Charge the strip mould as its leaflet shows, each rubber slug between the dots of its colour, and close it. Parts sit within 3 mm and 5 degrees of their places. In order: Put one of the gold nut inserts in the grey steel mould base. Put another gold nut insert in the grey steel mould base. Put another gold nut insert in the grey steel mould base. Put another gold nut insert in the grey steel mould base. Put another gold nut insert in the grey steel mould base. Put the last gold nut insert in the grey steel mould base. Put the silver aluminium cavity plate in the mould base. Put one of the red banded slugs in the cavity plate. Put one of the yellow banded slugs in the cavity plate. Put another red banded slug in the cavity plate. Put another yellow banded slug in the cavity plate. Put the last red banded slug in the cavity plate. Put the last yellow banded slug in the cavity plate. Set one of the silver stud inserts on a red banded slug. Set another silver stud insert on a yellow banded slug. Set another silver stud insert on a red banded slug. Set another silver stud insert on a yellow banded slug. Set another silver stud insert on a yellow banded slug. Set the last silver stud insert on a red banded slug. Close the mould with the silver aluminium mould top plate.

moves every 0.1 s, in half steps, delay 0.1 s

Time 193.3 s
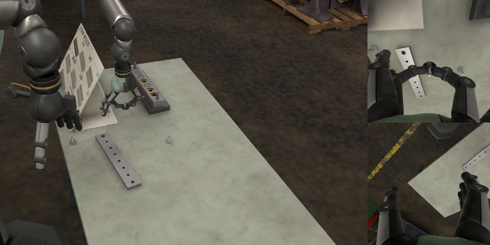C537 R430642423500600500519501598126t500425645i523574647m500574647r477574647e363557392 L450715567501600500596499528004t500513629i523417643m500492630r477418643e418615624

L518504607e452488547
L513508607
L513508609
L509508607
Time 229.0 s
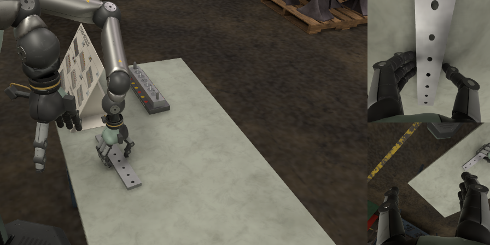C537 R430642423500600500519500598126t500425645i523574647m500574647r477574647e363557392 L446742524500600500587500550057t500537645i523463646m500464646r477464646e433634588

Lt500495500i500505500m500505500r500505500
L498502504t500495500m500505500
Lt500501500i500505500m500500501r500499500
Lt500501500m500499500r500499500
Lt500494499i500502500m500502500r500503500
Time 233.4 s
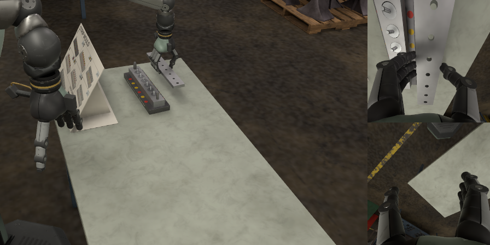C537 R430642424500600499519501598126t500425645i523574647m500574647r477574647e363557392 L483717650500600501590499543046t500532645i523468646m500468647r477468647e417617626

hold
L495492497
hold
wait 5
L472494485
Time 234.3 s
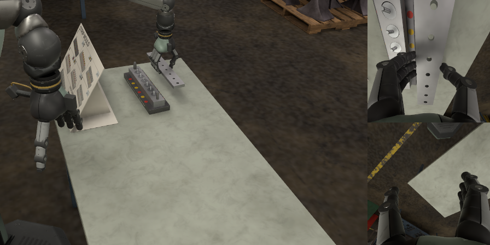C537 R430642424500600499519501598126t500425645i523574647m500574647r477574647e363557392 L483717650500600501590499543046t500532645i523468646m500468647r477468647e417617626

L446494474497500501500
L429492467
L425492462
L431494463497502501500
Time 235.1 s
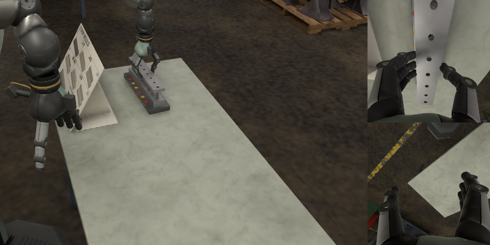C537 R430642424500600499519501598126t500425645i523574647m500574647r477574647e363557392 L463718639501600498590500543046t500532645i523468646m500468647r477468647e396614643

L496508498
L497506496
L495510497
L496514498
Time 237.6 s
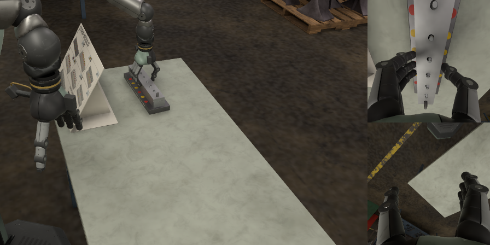C537 R430642424500600499519501598126t500425645i523574647m500574647r477574647e363557392 L462728639500600498590501543051t500535645i523466646m500466647r477466647e399617641

L496476498t500512500i500490500m500490500r500490500
L497456496t500512500i500489500m500489500r500490500
L496438498t500511500i500489500m500490500r500490500
L497428494i500494500
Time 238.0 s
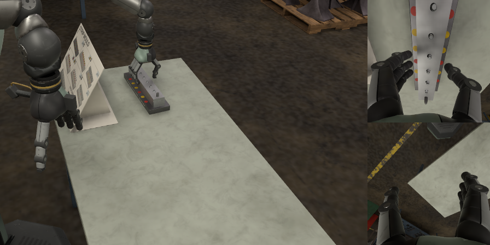C537 R430642424500600499519501598126t500425645i523574647m500574647r477574647e363557392 L462724639500600498590501543071t500545645i523456647m500456647r477457647e397615642

L495418479i500497500
L489418460502500501500
L487428439
L483446421502500501500
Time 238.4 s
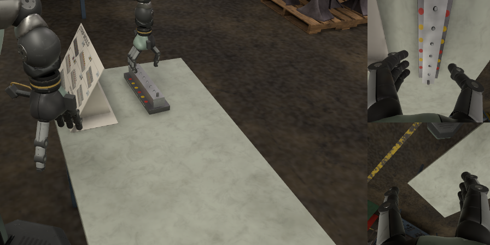C537 R430642424500600499519501598126t500425645i523574647m500574647r477574647e363557392 L462707635500600498590500543084t500552645i523450647m500450647r477450647e393611645

L482460411
L482472411e516488491
L485480426e519488490
L489486444500500500500e518488487
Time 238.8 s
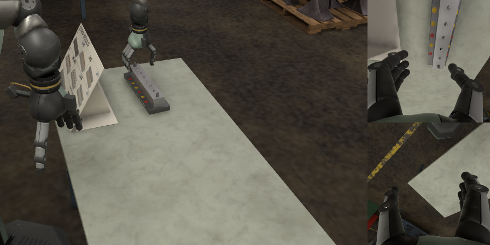C537 R430642423500600499519501598126t500425645i523574647m500574647r477574647e364557392 L459699619500600499590500543085t500552645i523450647m500450647r477450647e393609645

L491492470
hold
hold
hold
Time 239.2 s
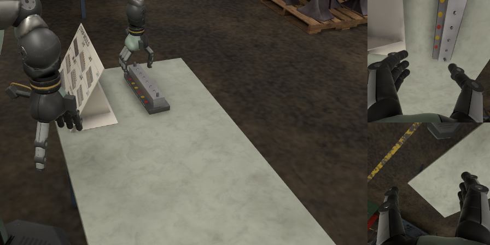C537 R430642423500600499519501598126t500425645i523574647m500574647r477574647e364557392 L457696609500600500590500543085t500552645i523450647m500450647r477450647e395607644

L498498499
hold
L497496496
L498496495
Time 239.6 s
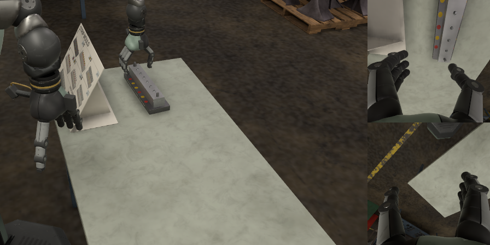C537 R430642424500600499519501598126t500425645i523574647m500574647r477574647e364557392 L457696610500600499590500543085t500552645i523450647m500450647r477450647e395607644

hold
hold
hold
hold
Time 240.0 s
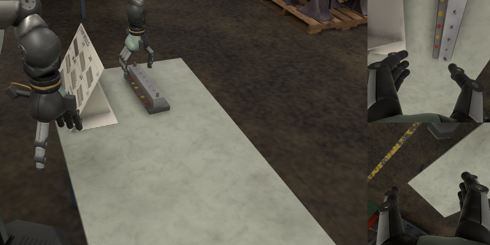C537 R430642423500600499519501598126t500425645i523574647m500574647r477574647e363557392 L457696609500600499590500543085t500552645i523450647m500450647r477450647e395607644

hold
L496498498
hold
hold
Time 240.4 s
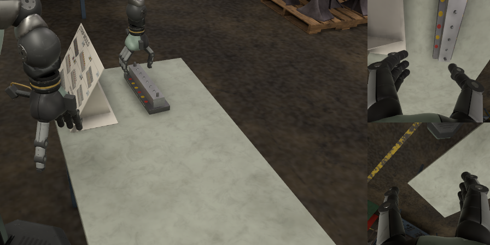C537 R430642424500600499519501598126t500425645i523574647m500574647r477574647e363557392 L457696609500600499590500543085t500552645i523450647m500450647r477450647e395607644

hold
hold
hold
hold
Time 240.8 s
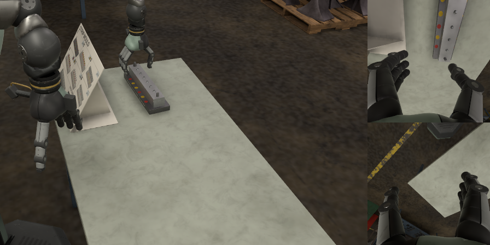C537 R430642423500600499519501598126t500425645i523574647m500574647r477574647e363557392 L457696609500600499590500543085t500552645i523450647m500450647r477450647e395607644

done
